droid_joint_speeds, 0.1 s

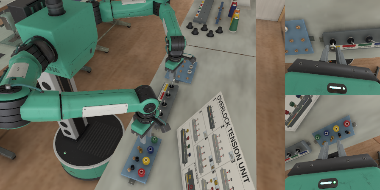R joints 115 48 -121 94 -75 77 -126, 624 -320 160, 0 -1 -100, -24 -97 1, 27. L joints 93 31 -97 95 -88 85 -131, 609 120 112, -1 0 -100, -24 -97 0, 22. Torso joints 629. Base. Camera 799 -753 848, -28 66 -70, 93 37 -2

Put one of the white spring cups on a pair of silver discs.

[0.00, 0.00, 0.00, 0.00, 0.00, 0.00, 0.00, 0.76, -0.04, -0.03, -0.02, -0.02, -0.04, -0.03, 0.01, 0.85, 0.001, 0.000, 0.000, 0.00]
